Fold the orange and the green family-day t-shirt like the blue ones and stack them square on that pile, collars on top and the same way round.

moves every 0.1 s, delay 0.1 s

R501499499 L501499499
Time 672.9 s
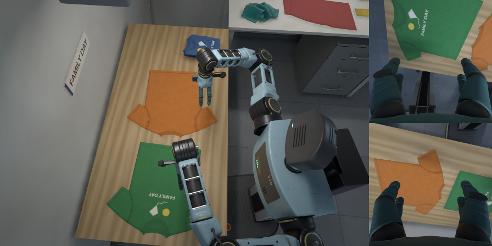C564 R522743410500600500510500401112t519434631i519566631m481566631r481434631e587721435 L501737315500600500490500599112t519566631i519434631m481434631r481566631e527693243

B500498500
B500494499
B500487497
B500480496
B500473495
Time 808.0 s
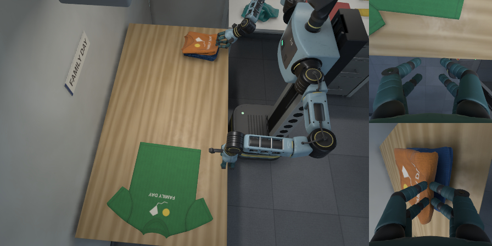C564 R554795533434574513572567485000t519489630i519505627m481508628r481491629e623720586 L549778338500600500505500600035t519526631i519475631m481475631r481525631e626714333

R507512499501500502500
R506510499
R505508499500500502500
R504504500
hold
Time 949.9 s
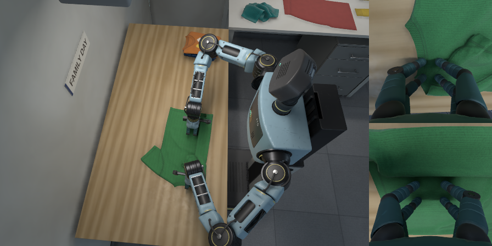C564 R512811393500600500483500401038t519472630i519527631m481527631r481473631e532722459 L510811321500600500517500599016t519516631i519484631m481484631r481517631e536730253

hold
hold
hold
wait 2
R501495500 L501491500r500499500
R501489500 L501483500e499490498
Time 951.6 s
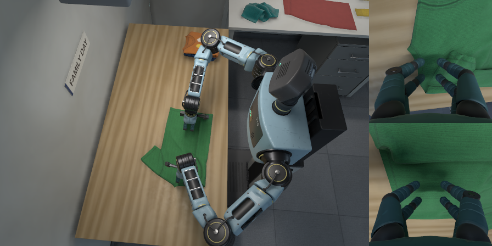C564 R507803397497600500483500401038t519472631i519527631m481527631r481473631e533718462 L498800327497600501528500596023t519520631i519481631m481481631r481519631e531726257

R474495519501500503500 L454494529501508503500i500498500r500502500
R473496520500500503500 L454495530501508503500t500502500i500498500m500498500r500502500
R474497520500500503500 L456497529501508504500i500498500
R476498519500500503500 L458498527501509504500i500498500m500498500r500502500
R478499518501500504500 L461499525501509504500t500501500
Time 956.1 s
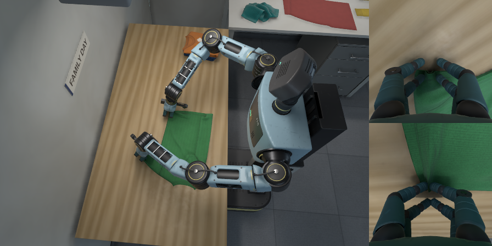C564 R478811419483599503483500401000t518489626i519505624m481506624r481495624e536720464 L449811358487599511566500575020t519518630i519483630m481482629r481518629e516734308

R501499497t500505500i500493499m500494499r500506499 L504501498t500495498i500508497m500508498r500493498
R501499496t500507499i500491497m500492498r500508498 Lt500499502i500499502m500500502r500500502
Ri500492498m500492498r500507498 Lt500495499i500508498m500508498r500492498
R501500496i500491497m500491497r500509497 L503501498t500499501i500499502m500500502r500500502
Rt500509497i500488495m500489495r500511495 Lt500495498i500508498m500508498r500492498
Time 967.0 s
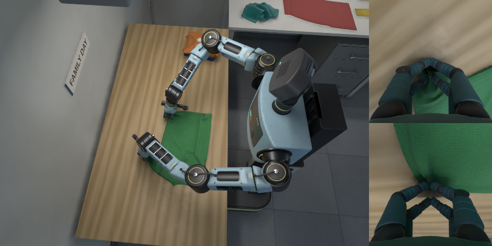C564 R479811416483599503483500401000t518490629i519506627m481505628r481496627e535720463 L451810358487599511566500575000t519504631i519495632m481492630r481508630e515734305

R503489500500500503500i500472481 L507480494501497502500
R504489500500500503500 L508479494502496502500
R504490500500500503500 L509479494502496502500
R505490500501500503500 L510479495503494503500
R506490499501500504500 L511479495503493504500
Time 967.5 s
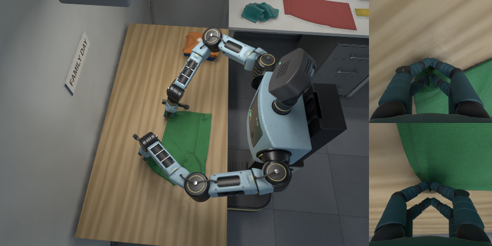C564 R479807416479598503483500401000t518490629i519506628m481505628r481496627e536719465 L453804356483598513562500578000t519504631i519495632m481492630r481508630e515731296

R507491499501500504500 L512480494503492504500
R509491498501500505500 L513480494503492504500
R510491498501500505500 L515481494503492505500
R510491498501500505500 L516482494504492505500
R510492499501500504500 L518483493504492506500
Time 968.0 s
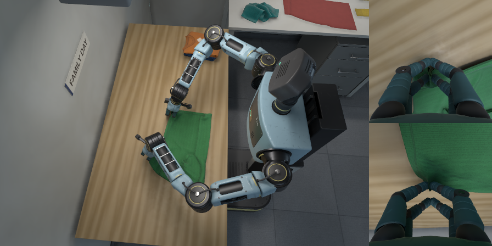C564 R482804416474596504483500401000t518490629i519506628m481505628r481496627e538717468 L458796354476596514554501584000t519504631i519495632m481492630r481508630e516727286

R511492499501500504500r500526482 L519483493504492506500
R512492498501500504500 L521485493503492506500
R513493498500500505500e505495505 L523487493503492505500
R513494498500500505500e506496506 L524489493503492506500
R513495498501500505500 L524491493503492506500
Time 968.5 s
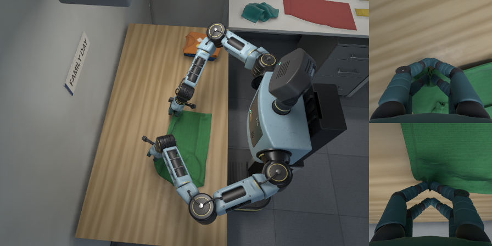C564 R486800415468595506483500401000t518490629i519506628m481505628r481496627e541716470 L465789352467593516544500590000t519504631i519495632m481492630r481508630e518725276

R513495498501500504500 L525492492503492507500
R513496498501500504500 L527494492503492507500
R513497498501500504500 L528495492503492507500
R514498498501500505500 L528497493503492507500e508501487
R514499499501500505500 L527499493502492507500
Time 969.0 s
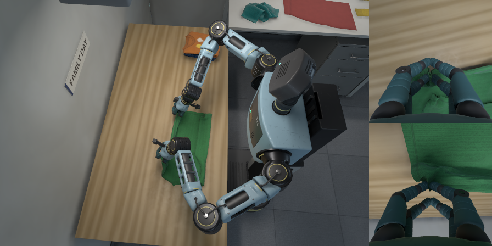C564 R490799415462592506483500401000t518490629i519506628m481505628r481496627e543715473 L474786349456589516534500594000t519504631i519495632m481492630r481508630e522725268

R514500499501500505500 L527501494502492508500
R513501499501500505500 L527503493502492508500
R513501498501500504500 L528504494502492508500
R513501498501500504500 L527505493502492508500
R512501498500500504500 L526505494501492508500
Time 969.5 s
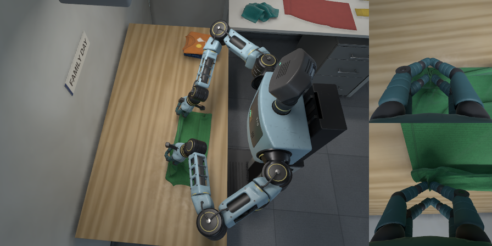C564 R495799414456590508484500401000t518490629i519506628m481505628r481496627e545717474 L485787346445583513523500597000t519504631i519495632m481492630r481508630e525727264

R512502498500500504500 L526508494501492508500
R511502499500500504500 L525509494501492508500
R511503499501500504500 L524511495501491508500e500513506
R510503499501500504500 L523511496501491508500e492502513
R510503498 L522512496501492508500e481484523
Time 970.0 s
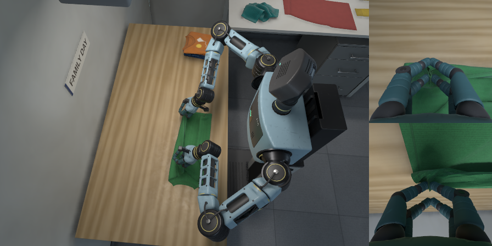C564 R499800414451587508484500401000t518490629i519506628m481505628r481496627e547719475 L494790343435576508512500599000t519504631i519495632m481492630r481508630e527732264

R509503499501500503500 L520512496500493507500e475473530
R508504499 L518512495500493507500e474471537
R507504499500500503500 L516512495499492507500e476477540
R507504499 L515512495500492507500e481485541
R507504499500500502500 L513511496500493506500e486492539
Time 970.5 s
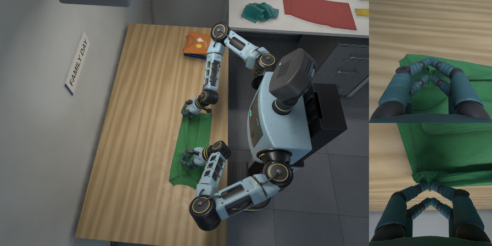C564 R502801413448585509483500401000t518490629i519506628m481505628r481496627e547720475 L502794342427569501502500600000t519504631i519495632m481492630r481508630e519725276

L510508497500495505500e490494528
Le495498517
hold
R501500499
hold
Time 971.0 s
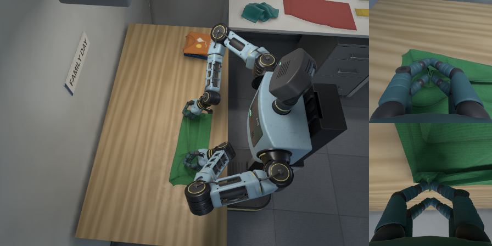C564 R504802413447584509483500401000t518490629i519506628m481505628r481496627e547722475 L505797341423564497496500600000t519504631i519495632m481492630r481507630e515723286

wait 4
Rt500516492i500478487m500479487r500521487 Lt500478486i500533476m500531480r500470480
Rt500513494i500483491m500484491r500516491 Lt500491493i500518488m500517491r500484491
Rt500510496i500486494m500487494r500512494 Lt500504499i500499498m500501499r500500499
Rt500509497i500489495m500490495r500510495 Lt500508500i500493499m500496501r500505501
Rt500507497i500491496m500492496r500508496 Li500493500m500495501r500505501
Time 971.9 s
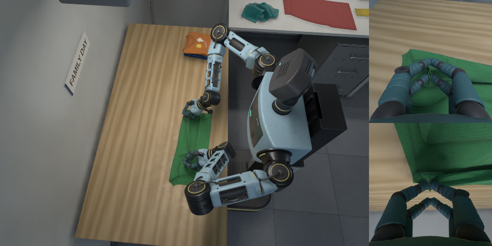C564 R504802413447584509483500401000t518490629i519506628m481506628r481495628e547722475 L505797341423564496495500600000t519507630i519494630m481491630r481509630e515723286

Rt500506498i500493497m500494497r500506497 Li500494501r500505502
Rt500504499i500496499m500497499r500503499 Lr500502501
Rt500503500i500498500m500499500r500501500 Lt500502500i500497500m500498500r500502500
Rt500502499i500499500m500499500r500500501 Lt500505500i500495500m500496500r500504500
Rt500498500i500504501m500504501r500495501 Lm500496500
Rt500494501i500509502m500509502r500491502
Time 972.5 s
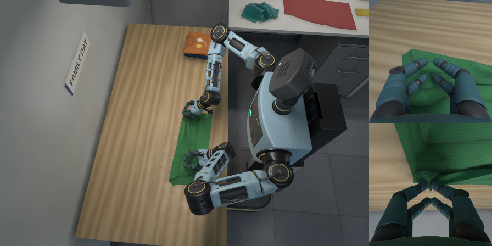C564 R504802413447584509483500401001t518490630i519507629m481507629r481493629e547722475 L505797341423564496495500600011t519514631i519486631m481486631r481514631e515723286

Rt500493501i500510502m500510502r500490502
hold
hold
hold
Rt500499500i500502500m500502500r500498500 Lt500501500i500498500m500499500r500501500
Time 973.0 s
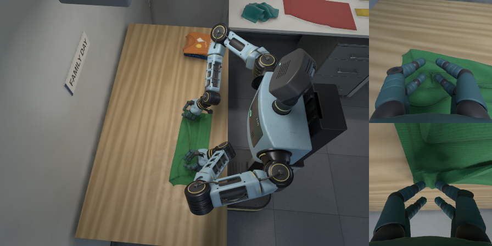C564 R504802413447584509483500401018t518483631i519517631m481517631r481483631e547722475 L505797341423564496495500600018t519517631i519483631m481483631r481517631e515723286

Rt500495500i500505500m500505500r500495500 Lt500505500i500495500m500495500r500505500
hold
hold
hold
R500498500t500499500i500501500m500501500r500498500 L500497500500500498500t500501500i500498500m500499500r500501500
R500495500500500498500t500499500i500501500m500501500 L499494500500500496500t500501500m500499500r500501500
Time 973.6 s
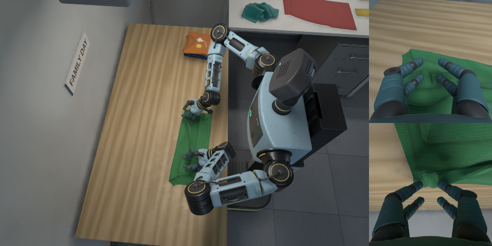C564 R504802413447584509483500401027t518478631i519522631m481522631r481479631e547722475 L505797341423564496495500600027t519522631i519478631m481478631r481522631e515723286

R499492500500500496500i500501500m500501500 L498492500500500493500t500502500i500498500m500498500r500502500
R499491500499500494500t500499500i500502500m500502500r500499500 L498491500500501492500t500501500
R498491500499500494500t500499500r500499500 L497491499500501491500t500502500i500498500m500498500r500502500
R499492500499501494500 L496492500501501492500
R498493501499500494500 L496493500501501491500t500502500m500498500r500502500
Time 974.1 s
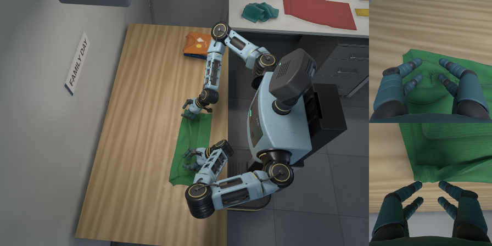C564 R503800413451587508483500401030t518477631i519523631m481523631r481477631e547720476 L504795341429570497496501600031t519524631i519476631m481476631r481524631e515719283

R498493501499500493500t500501500i500499500m500499500r500501500 L495494501501501489500i500499500
R497494501499500491500t500503499i500495499m500495499r500505499 L494496500500502486500m500499500
R496494501498500488500t500506498i500490497m500490497r500510497e496487498 L493497501500503483500
R495495501498500486500t500503499i500495499m500496499r500505499e495487498 L492498500500503480500
R494495501497500485500t500507498i500489497m500490497r500510497 L491497501501503478500
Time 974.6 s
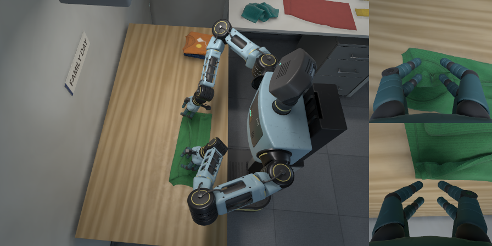C564 R502798414461592507483500401025t518479630i519520630m481520630r481480630e547717476 L502793341441581498498501600035t519526631i519475631m481475631r481526632e517714277

R495495502497500485500t500500501i500499501m500500501r500501501 L491497501501503478500
R495496503497500485500t500504499i500493498m500493498r500507498 L491497502501503477500
R496497503497500484500t500499501i500501501m500501501r500499501 L492498502500503477500
R497498503497500484500t500498502i500503502m500503502r500497502 L493499502500504477500
R498499502497500483500t500499501i500501501m500502501r500499501 L494500502500504477500
